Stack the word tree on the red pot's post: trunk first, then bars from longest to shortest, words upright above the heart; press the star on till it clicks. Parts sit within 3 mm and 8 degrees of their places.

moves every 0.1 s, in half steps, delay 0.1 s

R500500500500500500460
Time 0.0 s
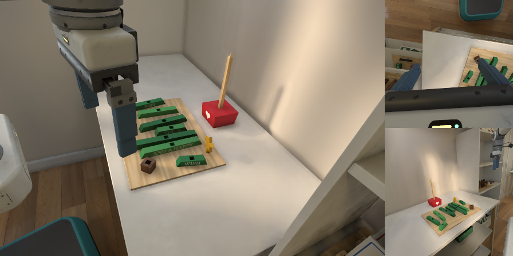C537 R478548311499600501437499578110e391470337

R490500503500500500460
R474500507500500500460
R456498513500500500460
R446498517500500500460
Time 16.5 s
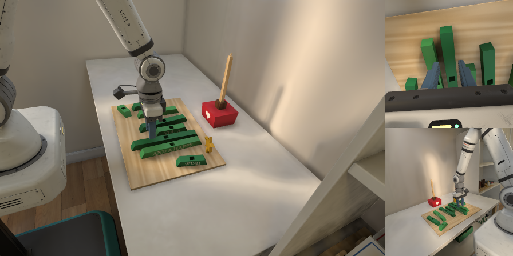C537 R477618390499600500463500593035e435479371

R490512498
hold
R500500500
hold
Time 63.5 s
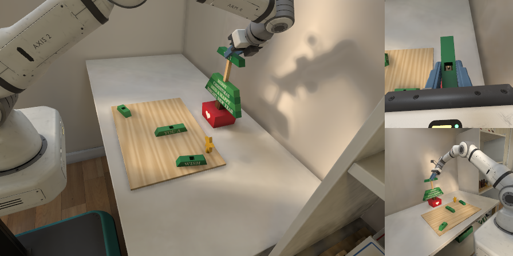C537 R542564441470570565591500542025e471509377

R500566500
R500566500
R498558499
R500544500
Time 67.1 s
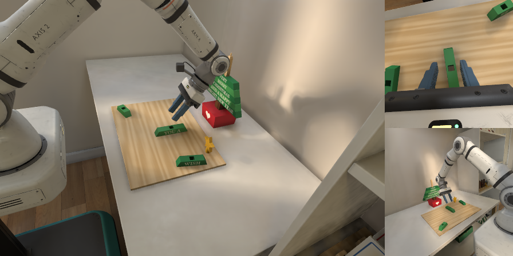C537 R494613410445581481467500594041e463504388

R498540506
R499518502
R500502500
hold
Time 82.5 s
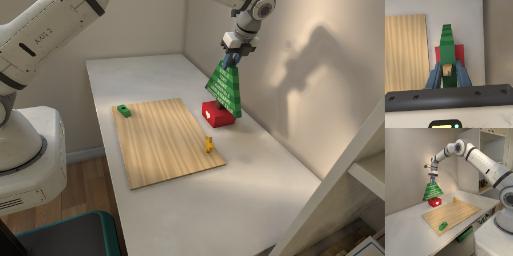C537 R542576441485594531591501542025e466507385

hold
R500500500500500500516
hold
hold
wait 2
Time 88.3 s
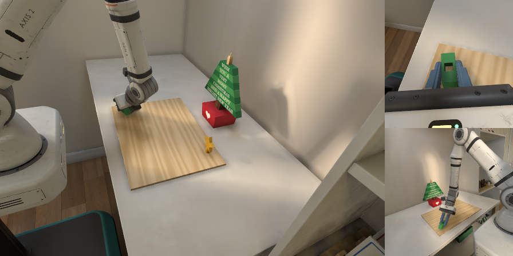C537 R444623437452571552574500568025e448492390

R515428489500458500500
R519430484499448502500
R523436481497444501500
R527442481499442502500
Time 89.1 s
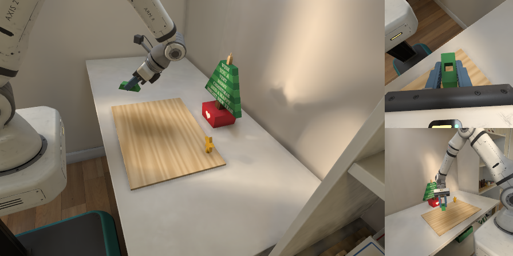C537 R454595430430571508511500599025e442487387

R549458480499440502500
R553460480499440502500
R557462481500442500500
R558464484500442500500
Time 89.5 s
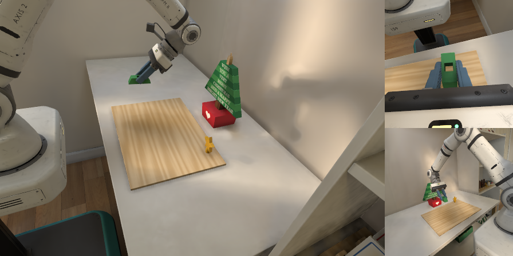C537 R464586426432570478469499595025e444491392

R559466487500440500500
R562468490500440500500
R565468493500442500500
R566468496498442499500
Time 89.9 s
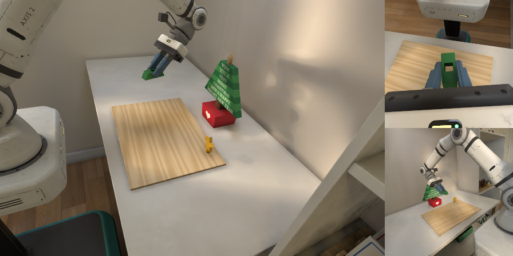C537 R477579423448571452432499573025e445494397

R565468498498440499500
R565468500500440500500
R566468502500440500500
R566466507500440500500
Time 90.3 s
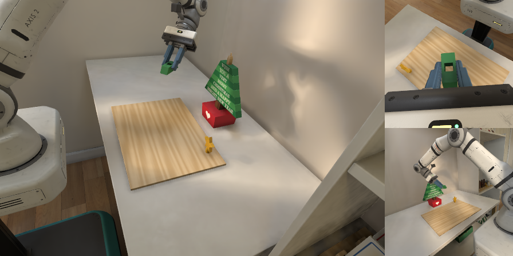C537 R489573422469570436410499543025e444496401

R565464510500440500500
R561460513501442498500
R558456516501442498500
R559452519500444500500
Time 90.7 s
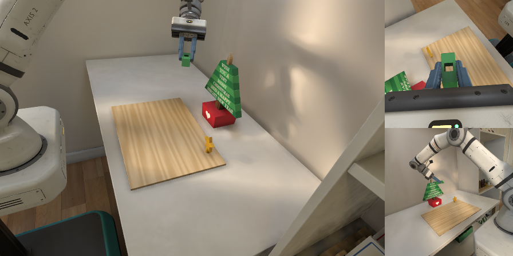C537 R505564424501571429400499497025e442495402

R564452523500452500500
R566456524500464500500
R558474521500476500500
R548490515501488498500
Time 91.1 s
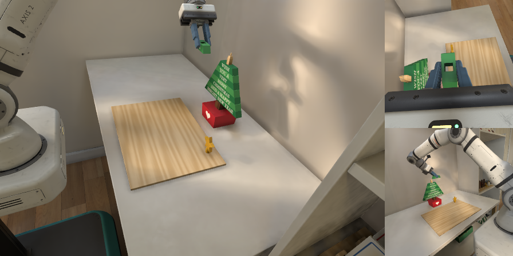C537 R518554428525571434407498463025e440494402

R529498507
hold
hold
hold
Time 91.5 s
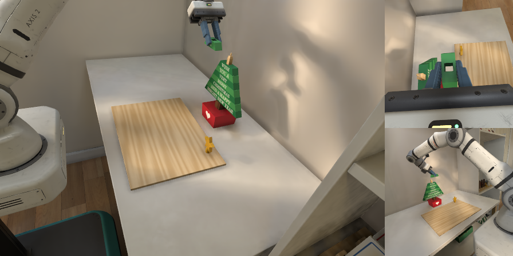C537 R525553431529571435409499458025e443497403

R519502507
R536502516
R550508522
R553510525
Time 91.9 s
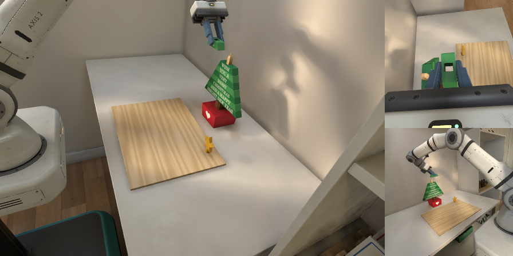C537 R529553432529571436409499459025e446500405

R551512524
R546514520
R537514515
R526512510
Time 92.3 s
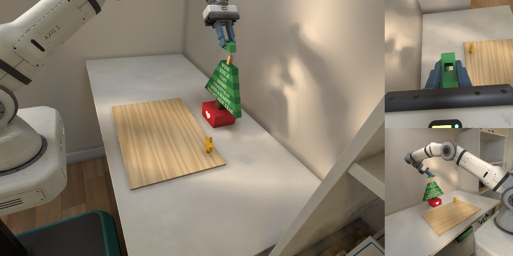C537 R539556437529571436409499459025e455513411

R513512505
R504514501
R498516499
R497518501
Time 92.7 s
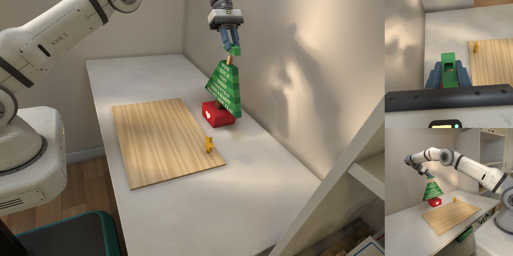C537 R543558438529571435409499458025e458518413

R499522502
R500526500
R500528500
R500528500
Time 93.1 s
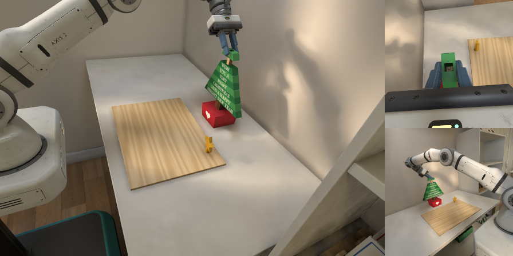C537 R543564439529571435409499458025e458519413

R498524499
R500520500502500501500
R500510500
hold
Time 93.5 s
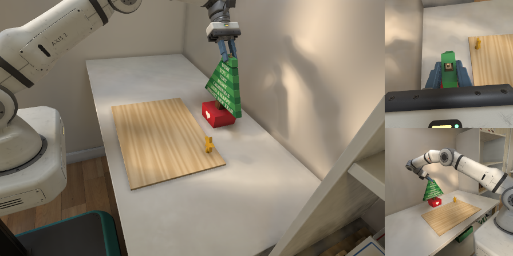C537 R543569438529571436409499458025e458519413

hold
R498498499500500500516
hold
R500500500
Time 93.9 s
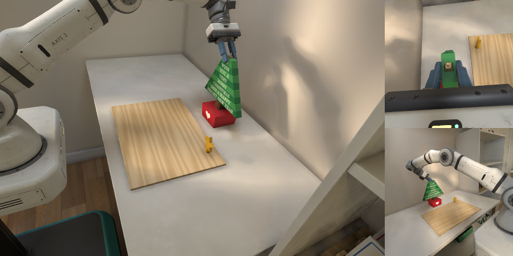C537 R543569438529571436409499458025e458519413

hold
R500500500
hold
R500494500
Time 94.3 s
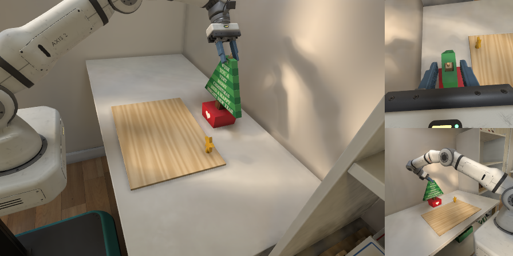C537 R543569438529571436409499458041e458519413

R498476506
R495456507
R493438497
R491434479502500501500
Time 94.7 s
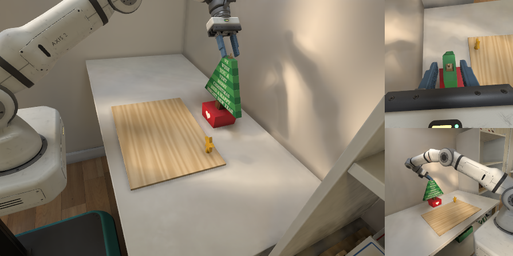C537 R542563439529571436409499458041e458519413

R488450454506500502500
R487478435509500504491
R486514421514500508500
R487544418518502509500
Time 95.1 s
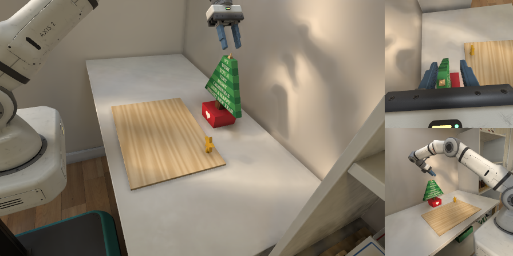C537 R540555429527575440409500458041e454507406

R487568424522502511500
R487580430522502511500
R487588435522502511500
R487590439522502509500
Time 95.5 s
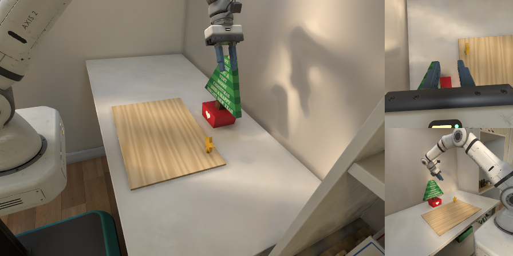C537 R537568415522584450409499459032e450495393

R487590439522500509500
R486586437522500511500
R487586435522502511500
R487584435522502509500
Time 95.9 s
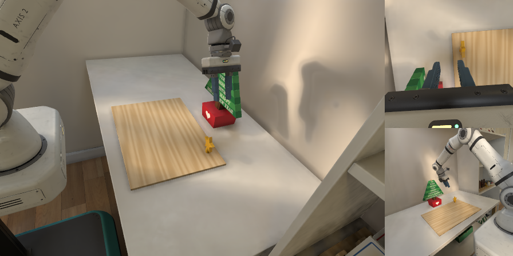C537 R534589400514593465408499460032e451492384

R481582439519500507500
R477576448513500505500
R478564470
R480548486
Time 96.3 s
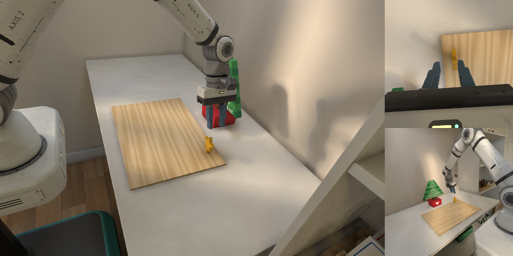C537 R530606388510597476408500461032e455492376

R487526495
hold
hold
hold
R500516500500502500500
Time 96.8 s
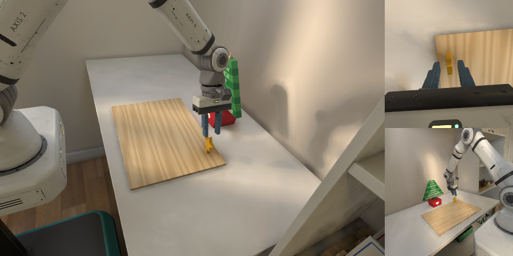C537 R528611387510597476408500461032e456493376

R500534500
R500546500500502500500
R500546500500502500500
R498542499
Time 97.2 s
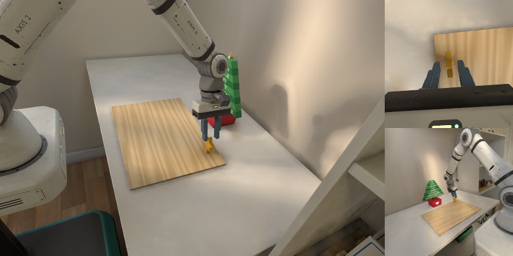C537 R528616387509597476408500462032e459496377

R500534500
R500518500
hold
hold
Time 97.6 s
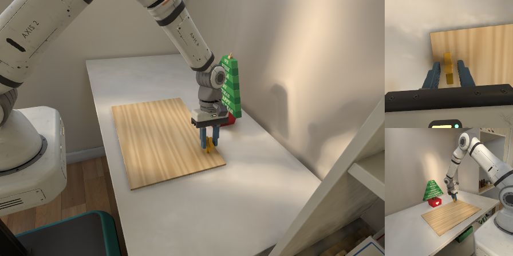C537 R528624387509597476407499463032e462499379

R498500499500500500468
hold
hold
hold
hold
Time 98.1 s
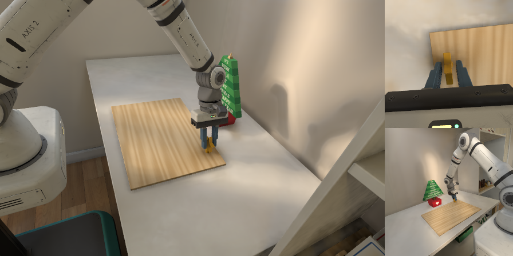C537 R528624387509597476407499463026e462499379

hold
hold
hold
R502478501
R500454504
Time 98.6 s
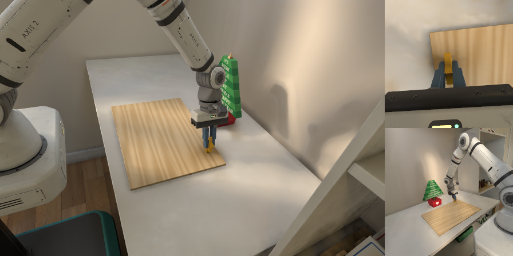C537 R528624387509597476407499463012e462499379

R500428511
R499414519
R500406528
R499404536500498500500
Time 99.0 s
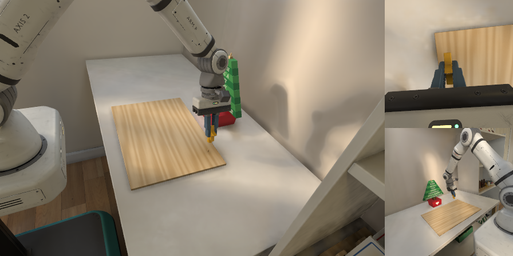C537 R528611389509597476407500463012e456493377

R500406543
R502410550501498503500
R501414556
R500416560500498500500
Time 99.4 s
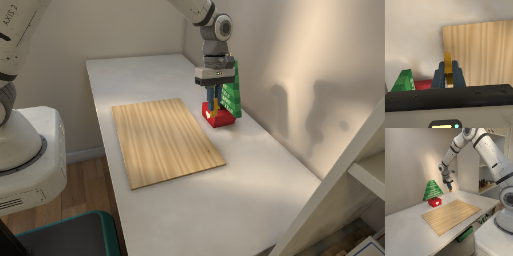C537 R528591398509597476408499461012e449488378

R501416563
R502420565500498500500
R505424569
R508426572500498500500
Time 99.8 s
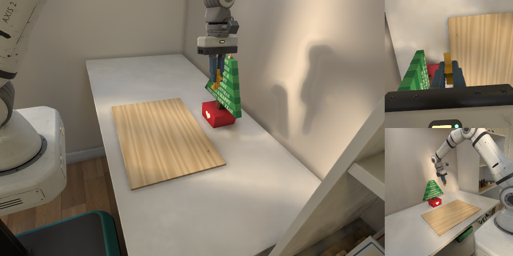C537 R528575409510597476408499460012e445487382

R513426572500498500500
R518428569500498500500
R522440571
R522456569
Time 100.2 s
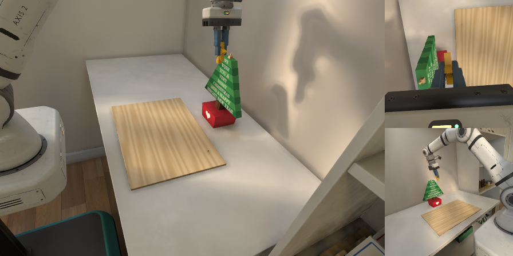C537 R531557426510597476409499459012e448492389

R519476561
R514490546
R507498526
hold
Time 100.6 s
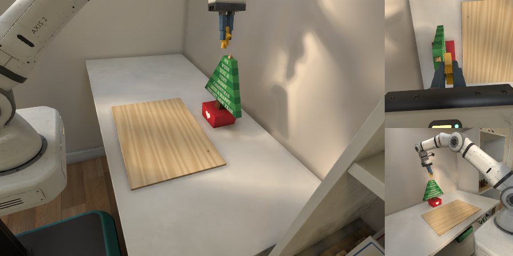C537 R535551439510597476409499458012e454502398

hold
hold
R518504498500498500500
R534508496
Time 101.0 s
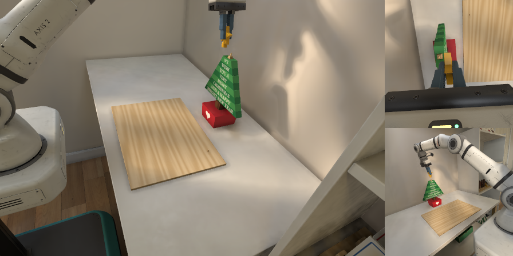C537 R535551440510597477409499458012e455503399

R536516495
R527514496
R514506497
hold
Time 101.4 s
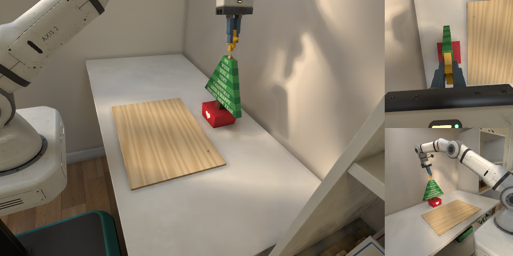C537 R542553440510597477409499458012e461510400

R500500500
hold
hold
hold
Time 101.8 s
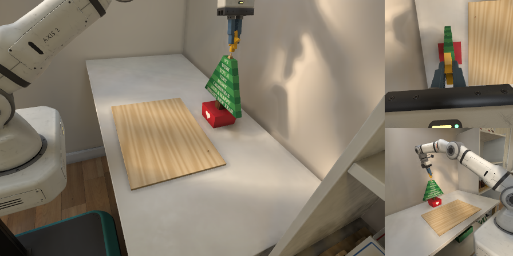C537 R543554439510597477409499457012e461510400

R500502500
R498504499
R498506499
R498506499
R500508500
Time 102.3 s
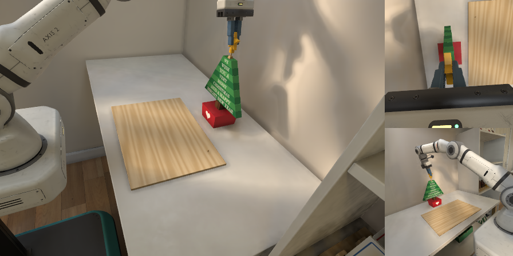C537 R542555439510597477409499458012e461510400

R500508500
R500506500
hold
hold
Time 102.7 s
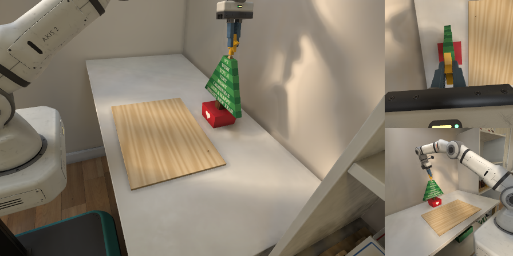C537 R542556439510597477409499457012e461510400

hold
R500504500
R500508500
R501514498
R501518498
R501524496
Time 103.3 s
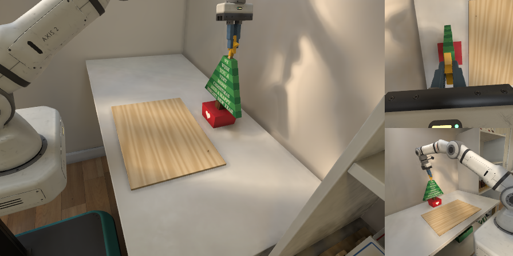C537 R542557440510597477410499457012e460509400

R501530496
R502532494
R502536494
hold
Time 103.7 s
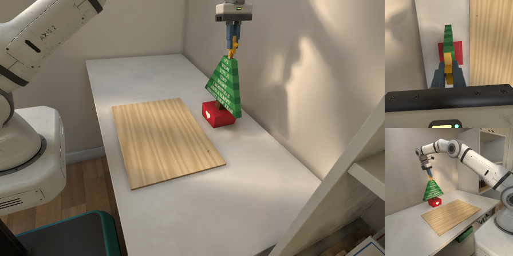C537 R542558439511597477410501457012e460508400

hold
R503522497
R501514496
R501508498
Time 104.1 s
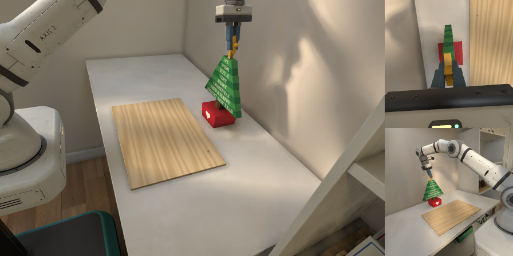C537 R542559439511597477410500457011e460509400

R501502498
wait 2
R500500500
R500498500
R500496500
R500494500
hold
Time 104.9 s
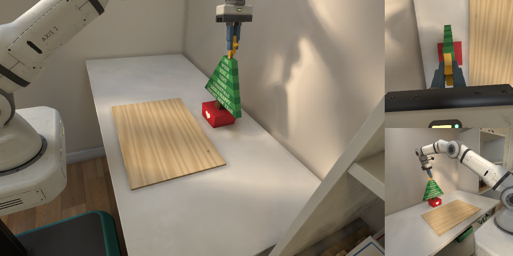C537 R542559439510597477410499457012e460509400

hold
hold
R498496499
R498498499500500500522
R500500500
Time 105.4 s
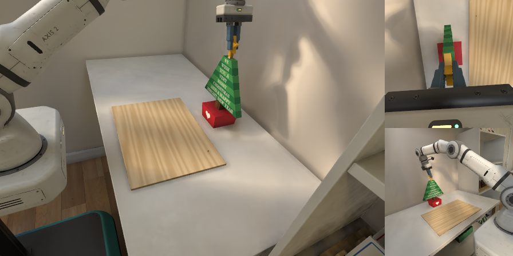C537 R542559439510597477410499457012e460509400

R500500500
hold
hold
hold
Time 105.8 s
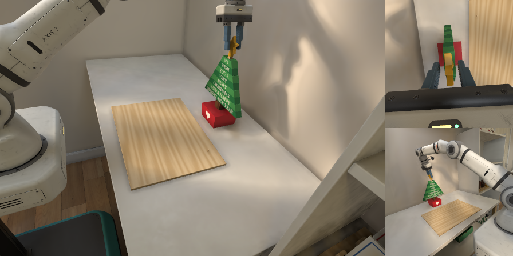C537 R543559439510597477410499457034e460509400

R499496502
R496482509
R491462518
R481444527
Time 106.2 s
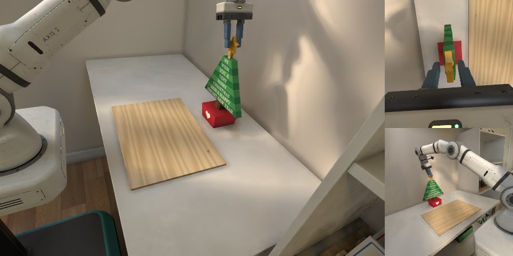C537 R542556441510597477410499457034e461510401

R470440531
R452456529
R437476518500500500516
R418488502
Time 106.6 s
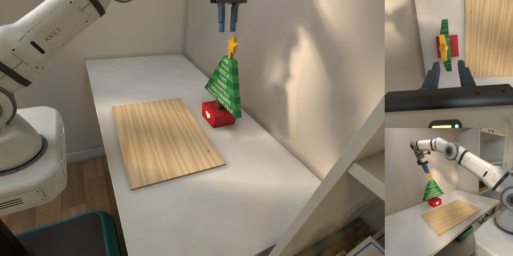C537 R535546447510597476410499457034e459511404

R406492489
R405486480
R414478477
R435478479
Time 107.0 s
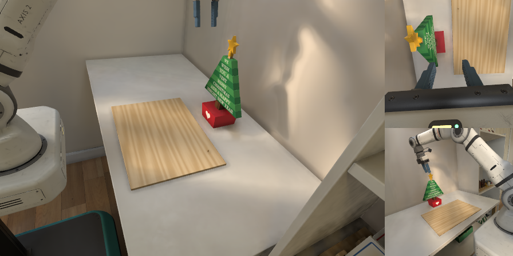C537 R518544445510597476410499457050e442492397

R455482484
R477490493
hold
hold
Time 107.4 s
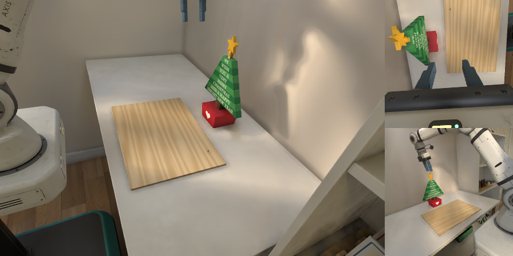C537 R507540442510597477410499457050e434485391

hold
hold
hold
hold
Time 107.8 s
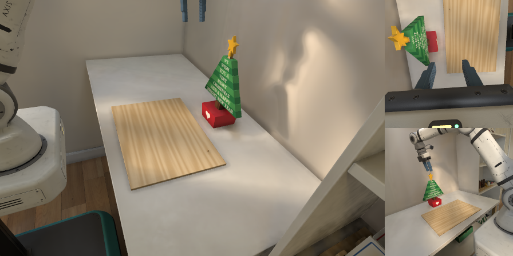C537 R507540442510597477410499457050e434485391

hold
hold
hold
hold
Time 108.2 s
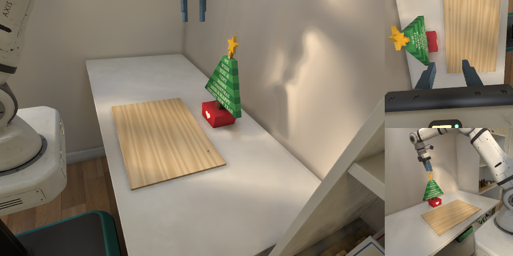C537 R507540442510597477410499457050e434485391

done
